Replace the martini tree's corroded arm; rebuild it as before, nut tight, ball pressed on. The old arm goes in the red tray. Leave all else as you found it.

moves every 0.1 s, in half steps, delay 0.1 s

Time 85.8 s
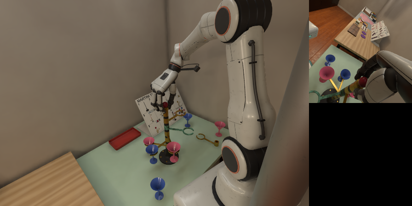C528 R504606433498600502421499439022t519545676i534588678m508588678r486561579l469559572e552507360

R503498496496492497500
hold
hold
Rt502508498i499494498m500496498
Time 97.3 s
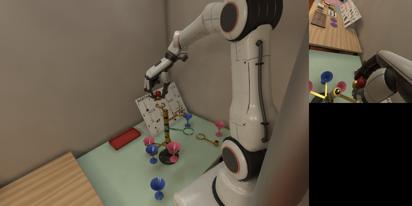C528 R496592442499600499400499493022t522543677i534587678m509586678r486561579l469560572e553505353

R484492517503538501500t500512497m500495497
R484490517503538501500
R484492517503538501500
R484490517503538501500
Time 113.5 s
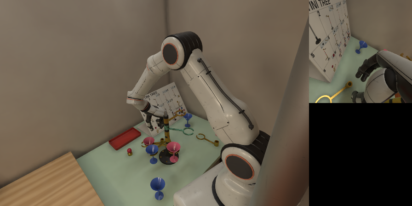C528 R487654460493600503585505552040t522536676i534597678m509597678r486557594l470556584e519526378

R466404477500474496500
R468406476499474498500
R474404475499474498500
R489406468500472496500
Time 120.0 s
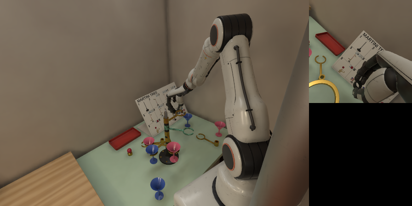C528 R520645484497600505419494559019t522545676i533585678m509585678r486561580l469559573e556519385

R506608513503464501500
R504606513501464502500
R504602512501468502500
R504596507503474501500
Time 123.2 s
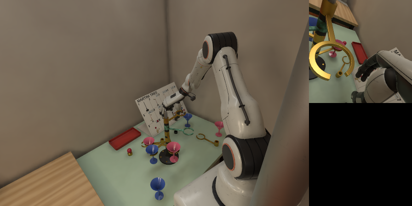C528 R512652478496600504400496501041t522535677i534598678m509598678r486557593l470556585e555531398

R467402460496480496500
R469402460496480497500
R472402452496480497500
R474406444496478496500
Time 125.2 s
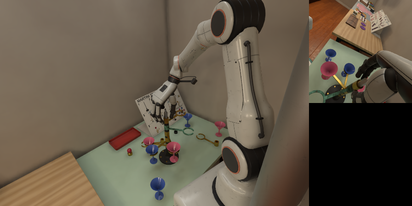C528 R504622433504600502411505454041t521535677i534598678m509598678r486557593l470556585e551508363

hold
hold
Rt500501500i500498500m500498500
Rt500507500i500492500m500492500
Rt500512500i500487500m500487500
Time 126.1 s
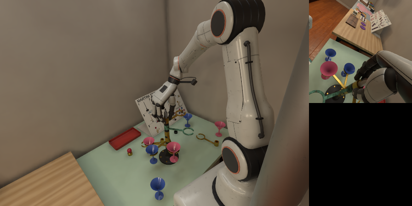C528 R504622433504600502411505454021t521544678i534587679m509587680r486557593l470556585e551508363

Rt502520493i498489496m499488495r500500496l501500496
Rt503523492i498487496m499488495r500500496
R503484496t503523492i498487496m500489495r500500496l501501496
R503466496r500500496l501501496
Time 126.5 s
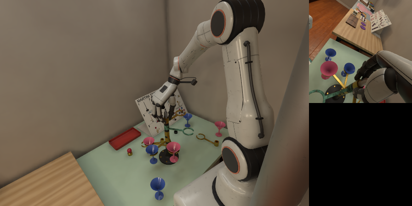C528 R504623433504600502411505454019t521546676i534586678m508586678r486557590l470556581e551508363

R503448496r500500496
R503436496r500501496l500501497
R503430496r500501496l500501497
R503428496
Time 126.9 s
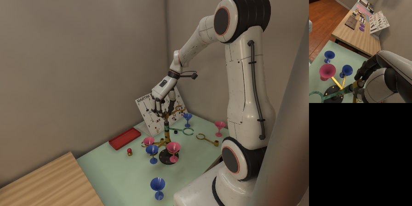C528 R504613433504600503411504454018t521547676i534586678m509586678r486557585l470557577e552506359

R503438496r499501497l500501497
R502450499
R500470500t503520493m500494498r499502498
R500486500t503514496i498489496m500497499r500502498l500501498
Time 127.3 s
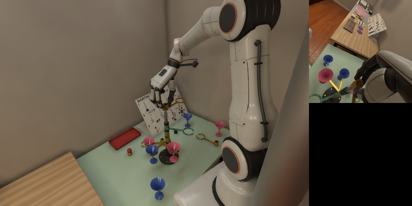C528 R505600432504600503411504454017t521547676i534587678m509583676r486558581l469558573e553505355

Rt503515495m500496499l500501499
Rt503518494i497487495m500495498r500502499
R501496497t503522493i497485495m499493497
R496484496
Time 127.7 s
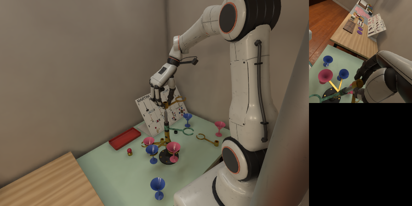C528 R505599432504600502411505454017t521547676i535587678m509584677r486560580l469559572e553505355

R485472492
R461466479t504522493m500494498
R435466467
R415468459
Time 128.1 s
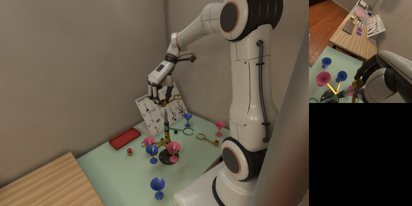C528 R500594430504600502411504454017t521547676i535587678m508583677r486561580l469559572e553504353

R409470456501498502500
R406478455
R404488454501498502500
R402494455
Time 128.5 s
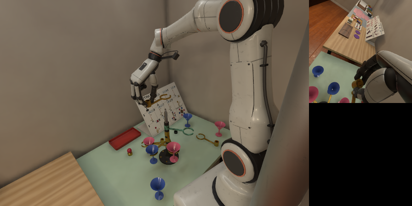C528 R481589421505600503412505453017t521547676i535587678m508583677r486561580l469559572e550504349

R401496453502498504500
R405504453
R405514453
R413534460502498504500
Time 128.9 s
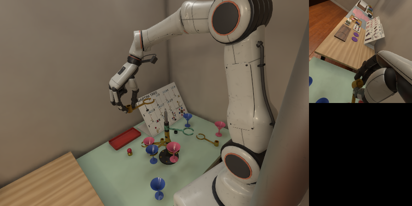C528 R459589410505600503413506452017t521547676i535587678m508583677r486561580l469559572e545505349

R422556465
R442578473502498504500
R464594482i496484494m500495498
R484604490503500505500
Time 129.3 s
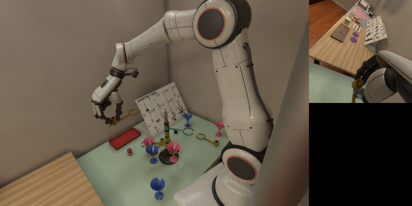C528 R442600403505600504413506450017t521547676i535587678m508583677r486561580l469559572e537507353

R496608497503498505500
R504610500
R504608500
R506608499
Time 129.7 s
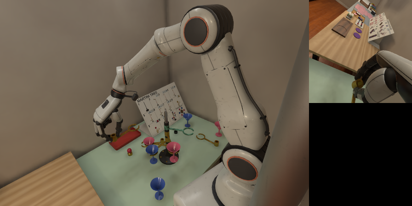C528 R439624401504600504414506449017t521547676i534587678m508583677r486561580l469559572e531511358

R506608499504498503500
R505606502
R505608502
R505610502
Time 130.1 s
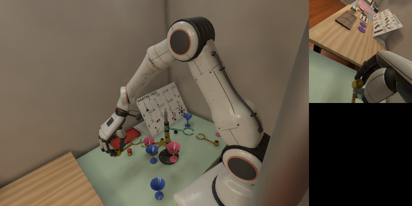C528 R439647401503600505414505449017t521547676i534587678m508583677r486561580l469559572e522517366

R504610500503498501500
R504604500
R506600499
R506586499m500496499
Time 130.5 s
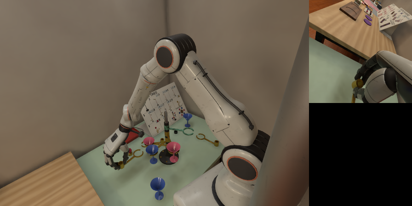C528 R439671402503600505415506448017t521547676i534587678m508583677r486561580l469559572e513528374

R505570502
R504546503
R504530500
R504512500
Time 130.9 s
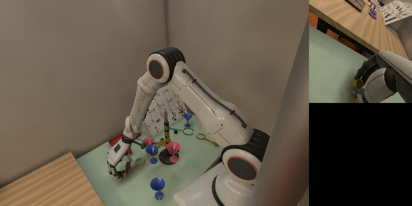C528 R439687402503600506415505448017t521547676i534587678m508583677r486561580l469559572e507537380

hold
hold
hold
Rt502513496i498490497m500498499
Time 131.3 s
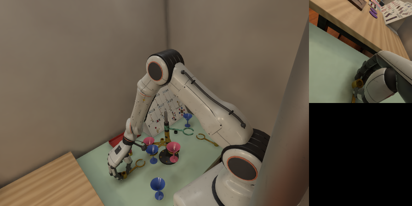C528 R439689402502600506415505448017t521547676i534587678m508583677r486561580l469559572e506538380

Rt500502500i500498500m500499500
Rt500499500i500501500m500501500
Rt500499500i500501500m500502500
Rt500499500i500502500m500503500
Rt500498500i500502500m500503500
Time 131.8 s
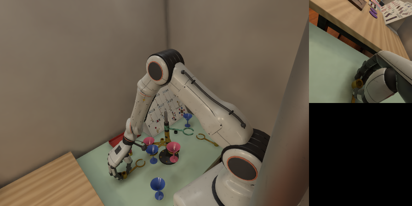C528 R439689402502600506415505448021t521545676i534589678m508584677r486561580l469559572e506538380

Rt500492500i500508499m500510500r500498503l501498503
Rt501490500m500511500r500496505l500498505
Rt501494500i500506500r500497509l501497508
Rr500499505l501498507
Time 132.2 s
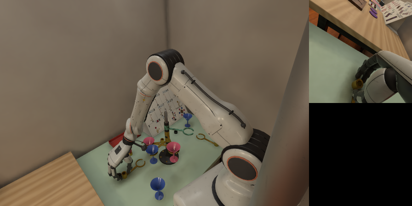C528 R439689402502600506415505448035t521538676i534595678m508593677r486559582l469558575e506538380

R502490499m501501500r500500504l500500504
R502464499r500500503l500500502
R508436503l500500503
R522414509499502503500r500500503l501500502
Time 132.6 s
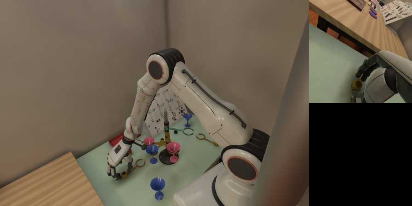C528 R439686402502600506415505448040t521536676i534598678m509597678r486557589l469556581e507536379

R537406515499506503500r500500503l501500502
R548404521498508501500r500500503
R556406524496510500500
R559410524496510500500
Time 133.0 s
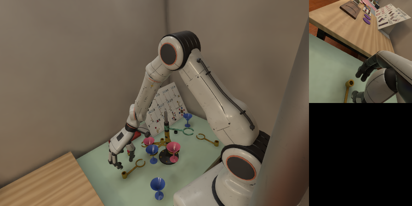C528 R446666405500600506413503451040t522536676i534598678m509597678r486557593l470556584e519523373

R559410524497508499500
R559408524497508499500
R559408524496510500500
R559410524495510498500
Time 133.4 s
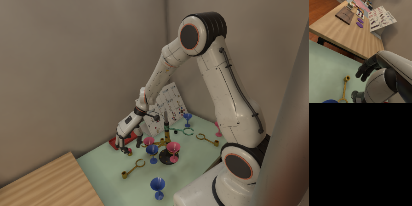C528 R458647411499600505410501457040t522536676i534598678m509597678r486557594l470556584e533513366

R557410525496508497500
R557410525497508499500
R557408525496510500500
R557410525496508500500
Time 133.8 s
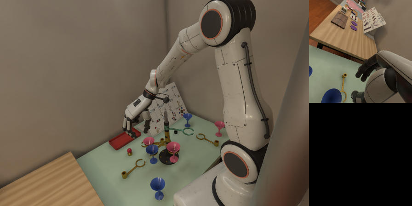C528 R470627416498600503407499464040t522536676i534598678m509597678r486557594l470556584e544507357

R557410525497508499500
R559410524497510499500
R563416529496510500500
R575434534496510500500
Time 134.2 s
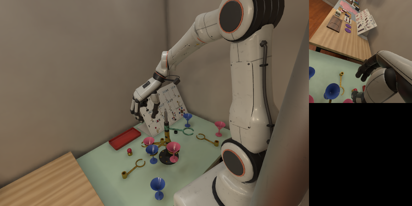C528 R482608422496600502405497470040t522536676i534598678m509597678r486557594l470556584e552504349

R583460537496508497500
R580488536497508499500
R567514532497506499500
R543542519
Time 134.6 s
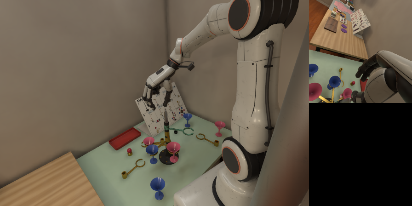C528 R498598429495600500403495477040t522536676i534598678m509597678r486557594l470556584e555503347

R522564509498502496500
R508582503
R503586501
R502584499
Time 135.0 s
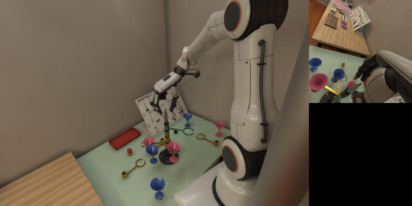C528 R504611433496600498402495479040t522536676i534598678m509597678r486557594l470556584e555505354

R502570499
R502552499503500501500
R501530497
R501512497
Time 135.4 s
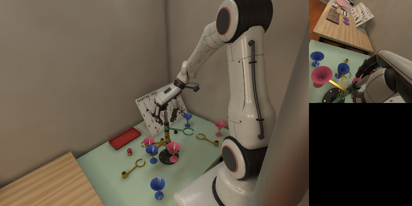C528 R504626433496600498402496479040t522536676i534598678m509597678r486557594l470556584e554507362

hold
hold
hold
Rt500503500i500495500m500496500
Rt500509500i500489500m500491500
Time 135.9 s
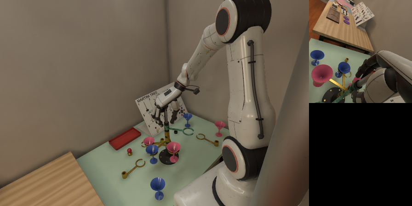C528 R504628433496600499402495479040t522536676i534598678m509597678r486557594l470556584e553507362

Rt500511500i500487500m500489500
Rt500510500i500492500m500489500
Rt500507500i500494499m500495500
Rt500500499i499498499m500500499
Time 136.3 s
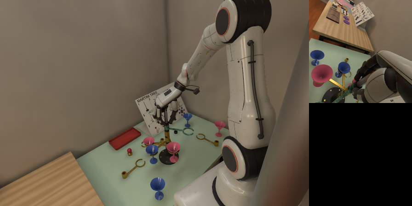C528 R504628433496600499402495479020t522545677i534586679m509587678r486557594l470556584e553507362

Rt500504498i499497499m499499498r500500497l500500498
Rt501508497i499496499m499497498r500500496l501500496
R502494499t501507498r500500496
R501480497t500505499r500500496l501501496
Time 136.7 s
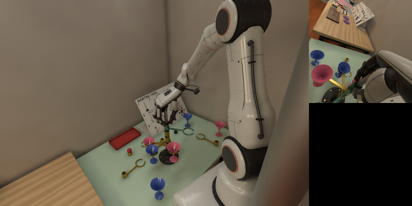C528 R504628433496600499402496479020t522545676i534585678m509587677r486557591l470556582e553507362

R501464497t500505499r500500496l501501497
R502450499r500500496l500501497
R502442499t501506499r500501496l500501497
R502440499
